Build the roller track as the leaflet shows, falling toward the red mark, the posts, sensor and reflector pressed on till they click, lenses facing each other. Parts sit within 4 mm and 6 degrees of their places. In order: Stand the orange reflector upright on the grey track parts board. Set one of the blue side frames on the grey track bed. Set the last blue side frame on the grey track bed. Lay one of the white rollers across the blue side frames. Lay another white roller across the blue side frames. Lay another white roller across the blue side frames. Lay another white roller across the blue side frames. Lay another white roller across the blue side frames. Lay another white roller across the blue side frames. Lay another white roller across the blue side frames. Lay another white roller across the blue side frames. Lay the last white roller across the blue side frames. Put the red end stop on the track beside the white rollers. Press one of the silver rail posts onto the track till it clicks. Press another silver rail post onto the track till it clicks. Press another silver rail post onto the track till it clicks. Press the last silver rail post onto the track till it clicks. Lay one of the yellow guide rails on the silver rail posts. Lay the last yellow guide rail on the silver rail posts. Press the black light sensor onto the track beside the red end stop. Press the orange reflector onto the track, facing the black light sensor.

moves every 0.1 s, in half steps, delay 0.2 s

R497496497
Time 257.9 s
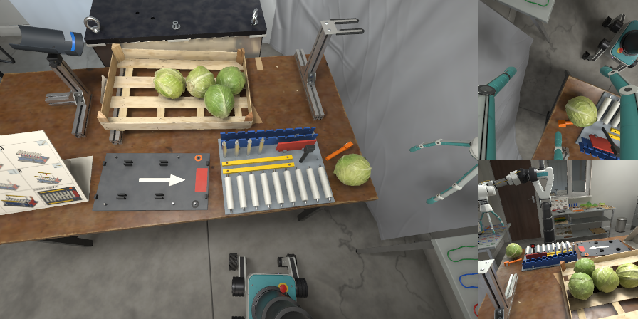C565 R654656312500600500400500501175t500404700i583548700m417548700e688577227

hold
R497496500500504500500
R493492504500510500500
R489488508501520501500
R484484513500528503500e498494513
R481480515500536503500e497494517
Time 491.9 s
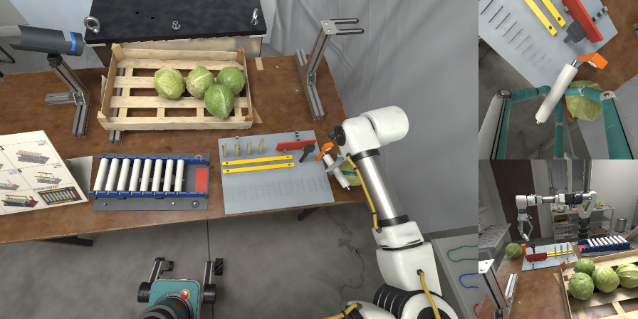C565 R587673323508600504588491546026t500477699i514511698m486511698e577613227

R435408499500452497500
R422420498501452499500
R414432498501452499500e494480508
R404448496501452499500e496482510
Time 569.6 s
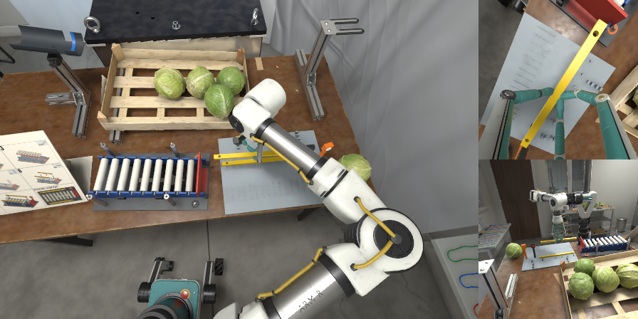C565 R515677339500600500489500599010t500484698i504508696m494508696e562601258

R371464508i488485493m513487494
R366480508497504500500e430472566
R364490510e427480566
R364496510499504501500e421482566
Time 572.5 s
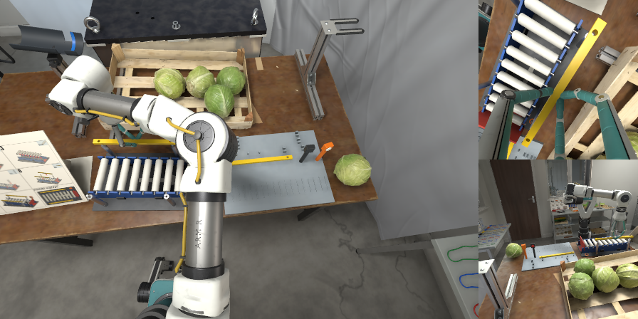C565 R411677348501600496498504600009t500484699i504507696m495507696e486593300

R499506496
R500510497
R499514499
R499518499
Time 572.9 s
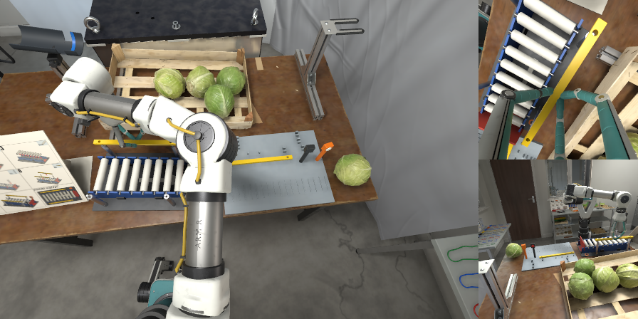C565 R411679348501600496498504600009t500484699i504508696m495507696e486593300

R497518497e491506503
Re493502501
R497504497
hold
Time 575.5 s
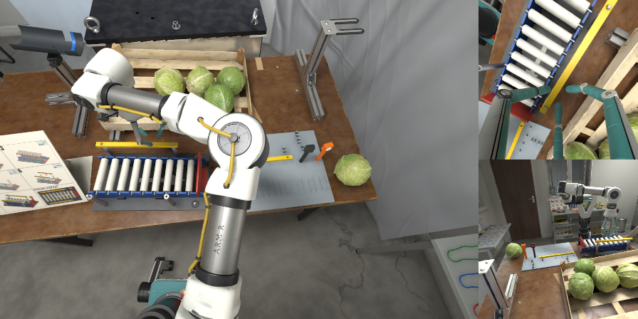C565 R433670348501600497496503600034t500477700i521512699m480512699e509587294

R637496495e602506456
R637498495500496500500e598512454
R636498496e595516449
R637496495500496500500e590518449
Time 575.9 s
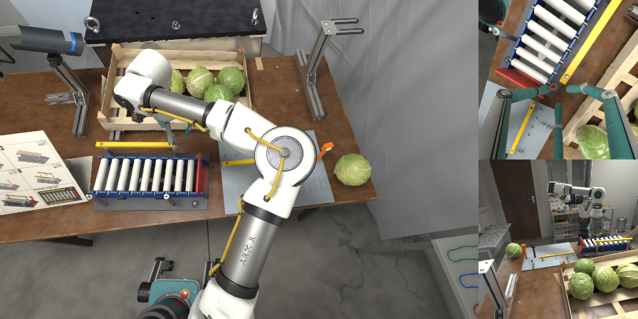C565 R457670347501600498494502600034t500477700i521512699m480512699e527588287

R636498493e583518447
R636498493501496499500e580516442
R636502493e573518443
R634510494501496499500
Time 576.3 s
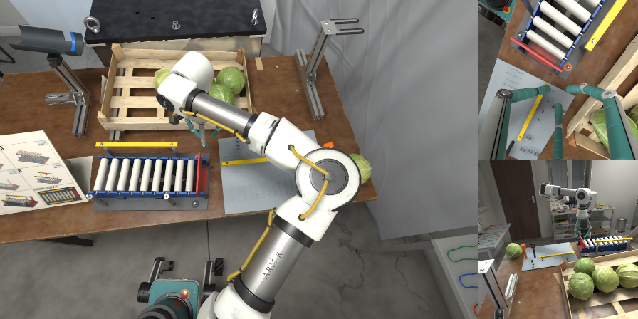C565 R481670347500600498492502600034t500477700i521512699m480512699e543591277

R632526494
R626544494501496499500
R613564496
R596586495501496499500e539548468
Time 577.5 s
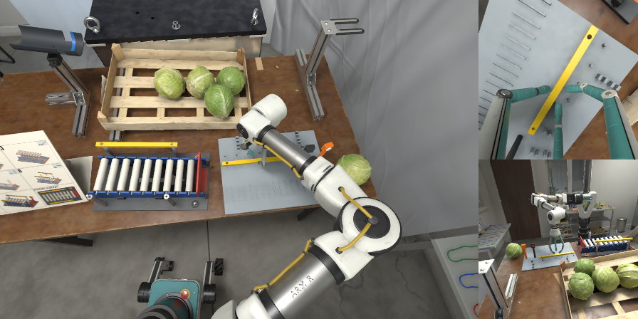C565 R524701346500600500487500599034t500477700i521512699m480512699e560607263

hold
hold
R497502500
R494508503500498500500
R494516503
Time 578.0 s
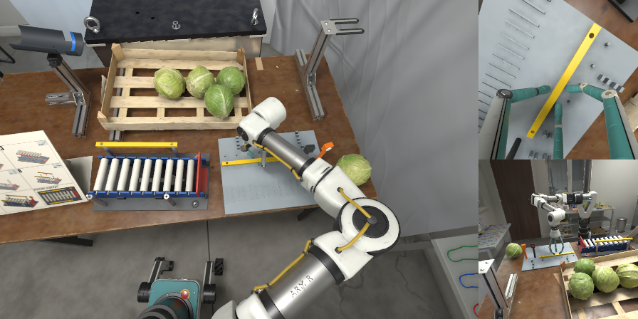C565 R524703346500600500488500599034t500477700i521512699m480512699e560608263

R496520501
R499520499
R499520499
hold
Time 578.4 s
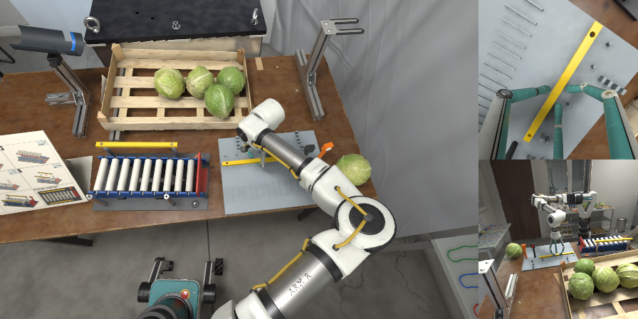C565 R523706346500600500487500599034t500477700i521512699m480512699e560609264

hold
R497500497
Rt500506500i496498500m504497500
hold
Rm504497500
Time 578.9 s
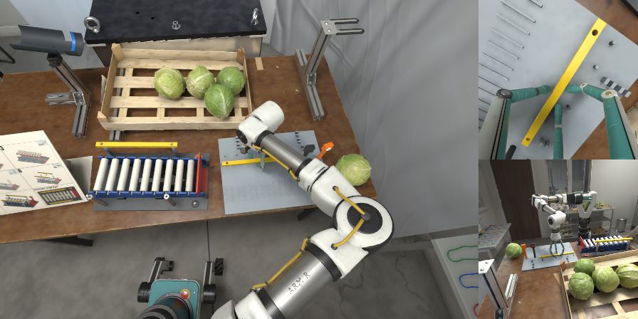C565 R523708346500600500487500599034t500476700i521512699m480512699e559610265

Rt500505499i496497500m504498500
Rt500506498i495497498m506497498
Rt500514496i486492495m514492495
R499500499t500520493i479487491m522487491
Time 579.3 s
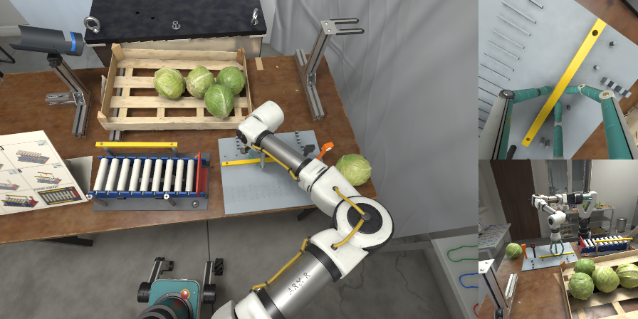C565 R523708346500600500487500599023t500481700i515509699m485509699e559610265

Rt500520493m518487492
Rt500523492i489488495m511487494
Rt500520493i486488493m514488493
hold
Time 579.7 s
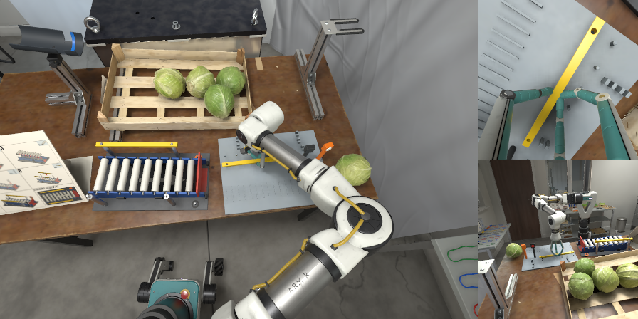C565 R523708346500600500487500599009t500483699i505507696m495507696e559610265

hold
R499478499
R499458499
R497442500
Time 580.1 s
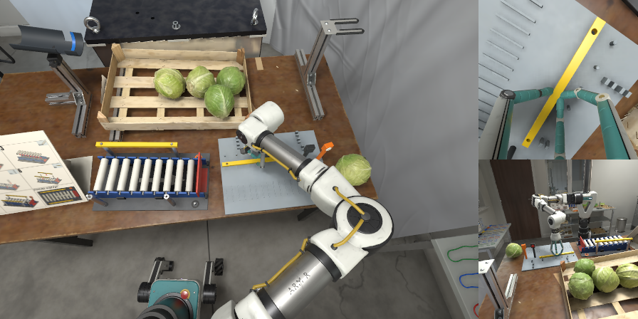C565 R523708346500600500487500599009t500484698i505507696m496507696e559610265

R497442497
R497458497
hold
hold
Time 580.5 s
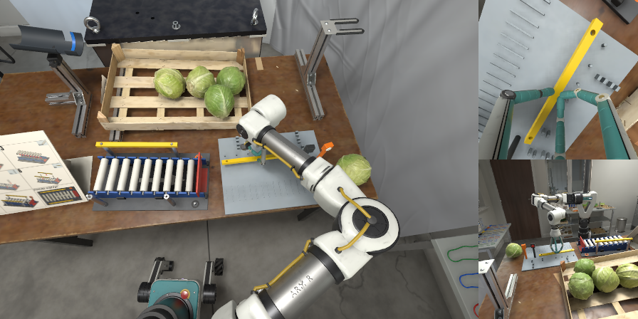C565 R523700346500600500487500599008t500486698i505508696m496508697e560608264

hold
hold
R496474499e499488499
R493448496499502501500t500517495i486487492m514486492e497480500
R485414493e496468499
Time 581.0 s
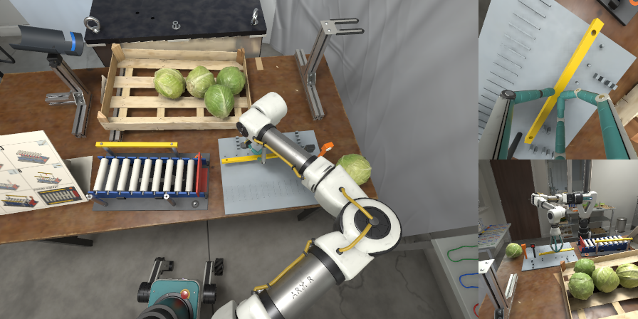C565 R523699346500600500487500599008t500486698i505508696m496508697e560607263

R470394487499502499500e496464496
R449384480499502499500e493458499
R427390468499504499500e486454503
R407408459
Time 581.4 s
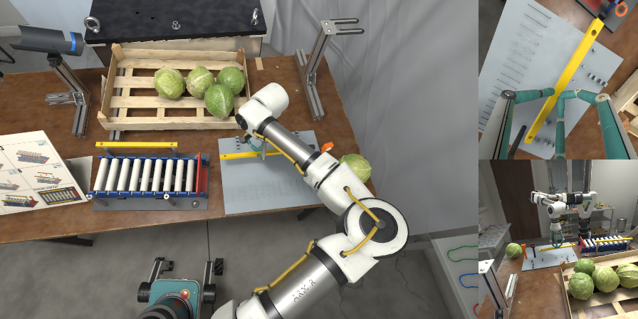C565 R521687345500600500488500599008t500486698i505508696m496508697e560602262

R390430453497504500500
R379452448
R373470445497504500500e469474528
R369484443e463470531
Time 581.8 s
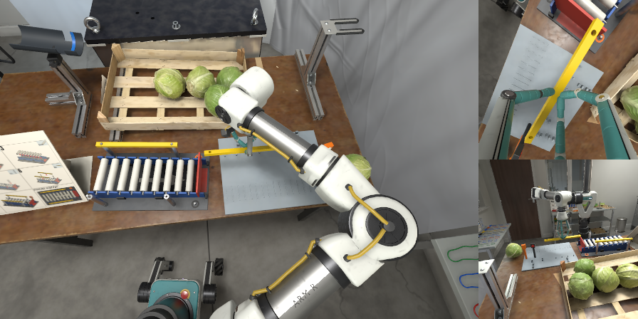C565 R504670339500600499490501599008t500486698i505508696m496508697e556593264

R369492443
R369496443499504501500
R369498443499504501500t500516495i485487492m515487492
R369498443499504501500e440476545
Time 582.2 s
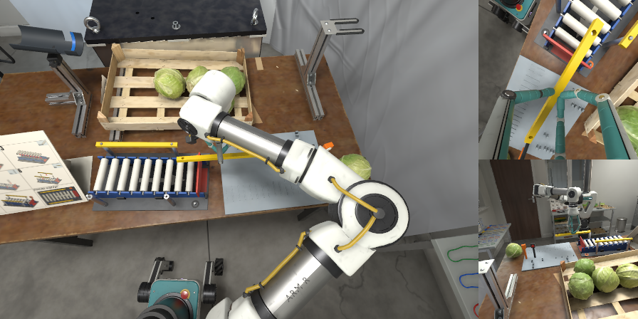C565 R485668330501600498491502600008t500486698i505508696m496508697e551589268

R369498443497504500500e434472544
R369498443e429472544
R368498442499504501500e420478547
R369498443e417480544
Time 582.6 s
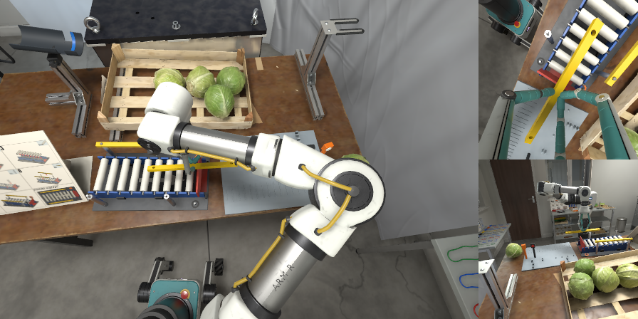C565 R460668320501600497494503600008t500486698i505508696m496508697e537583278

R369500443499504501500e413482543
R369504443e402484543
R371510445499504501500e399488540
R375520446e395496538
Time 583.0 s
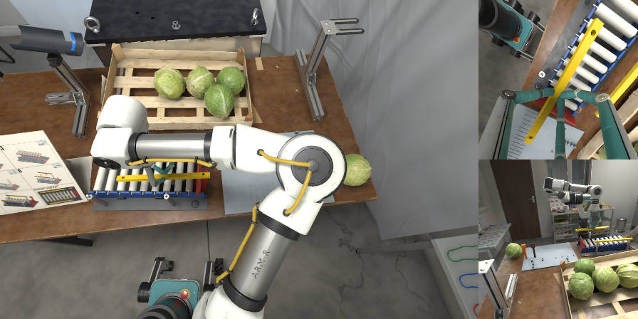C565 R441668312501600497496503600008t500486698i505508696m496508697e525580284

R386528449499502501500e403502533
R414536461499502501500
R444540474
R473528487
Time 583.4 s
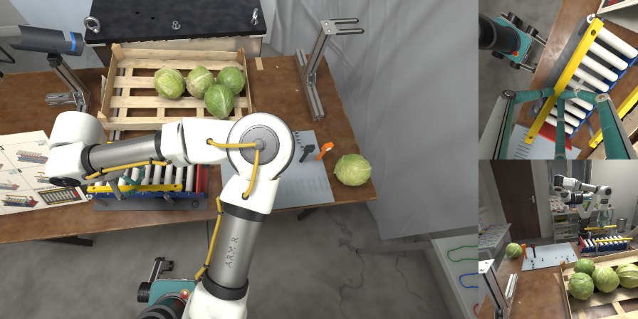C565 R418672302501600496498504600008t500486698i505508696m496508697e503578292

R489514494
hold
hold
hold
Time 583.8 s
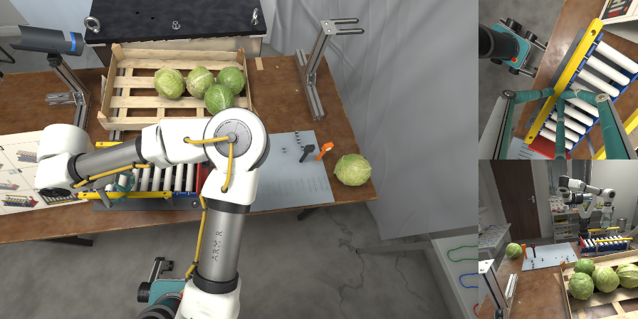C565 R413676300501600496498504600008t500486698i505508696m496508697e500580293

Ri484487491m515488491
R497498497506500497500
R496498496516502496500
R496500493524504493500
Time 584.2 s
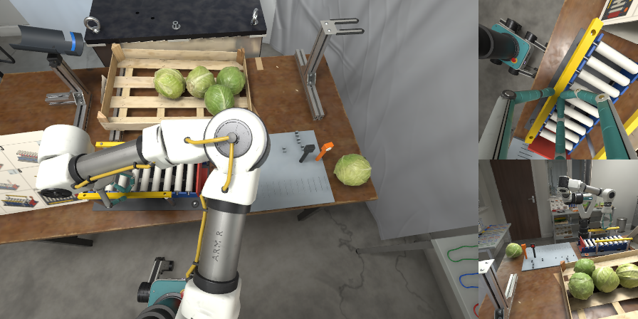C565 R413677300500600496498504600008t500486698i505508696m497508696e500580294

R494500491531506492500
R496500493527506493500t500515496m516488491
R494502494
R497502497
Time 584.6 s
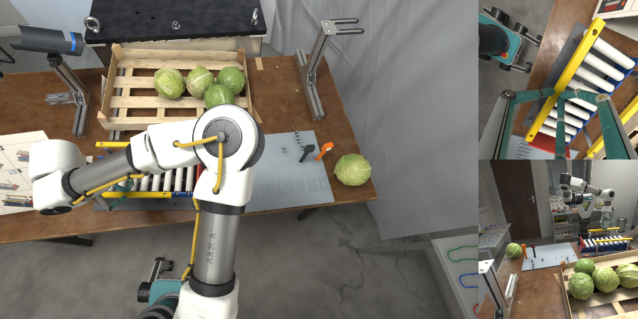C565 R412677300504599509500490600008t500486698i505508696m497508696e497576292

R499504499501500499500t500516495i486487493m513487493
R499504499i487487493
R499504499
R499508499
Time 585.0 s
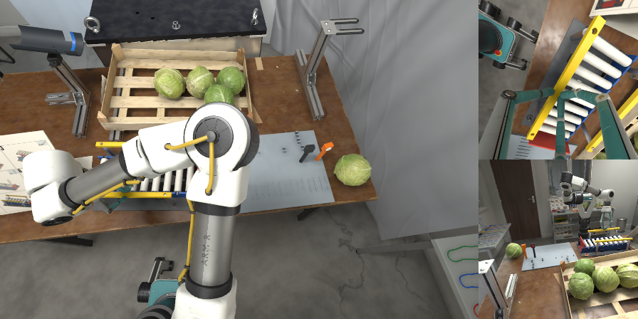C565 R412678300506599514501486599008t500486698i505508696m497508697e494574292

R499514499
R499518499
R497520500
R497516500
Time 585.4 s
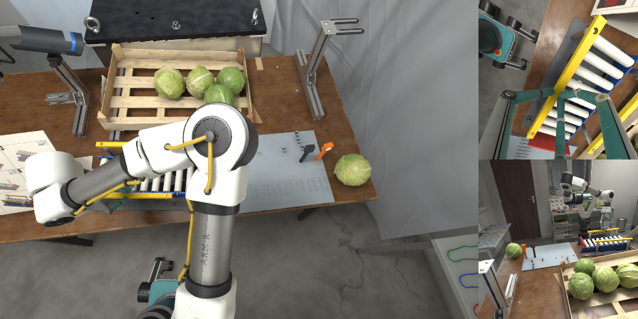C565 R412679300506599514501486599008t500485698i505507697m497508697e494575292

hold
hold
hold
R500500500
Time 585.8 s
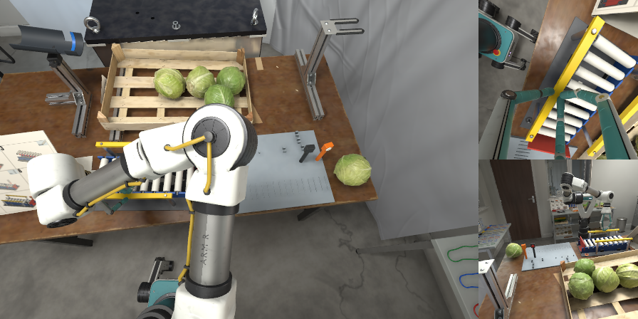C565 R412680300505599515501485599008t500485699i505507696m497507696e493576293

R500488500
R500476500e504484490
R499468499
R497472497
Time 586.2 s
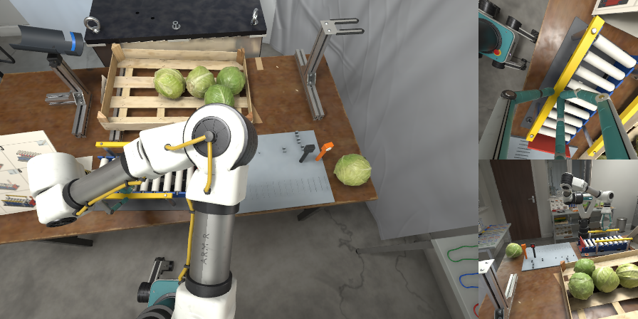C565 R412680300506599514501486599008t500485699i505507696m497507697e494576293

R499484499i486488493m512487493
hold
hold
hold
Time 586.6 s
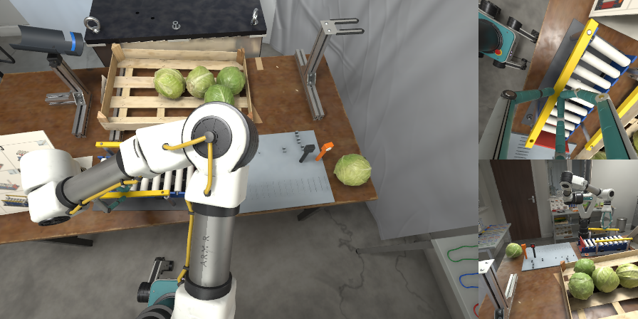C565 R412676300506599514501486599008t500485699i505507697m497508696e494573291

R503498500496504507500
R504500501491506511500
R504500501491506511500
R503502500
R501502499
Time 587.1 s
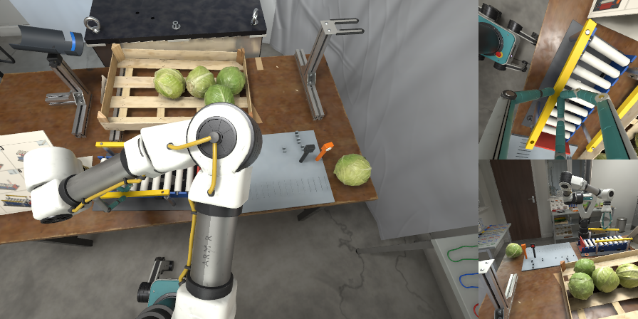C565 R412676300503599512503488599008t500485699i505507697m497508696e497574291

R500504497
R500504497
R500506497
R499510499
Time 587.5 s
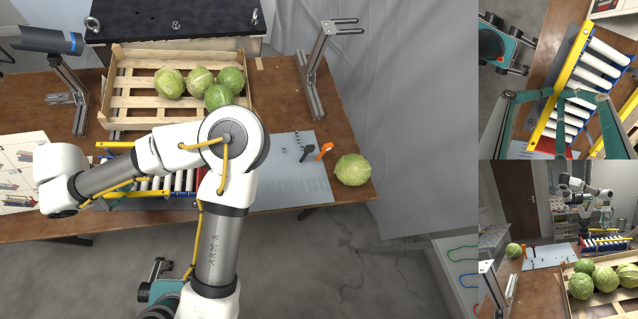C565 R412677300500600510505490599008t500485699i506507697m497508696e499575292

R499516499
R499518499
R499524499
hold
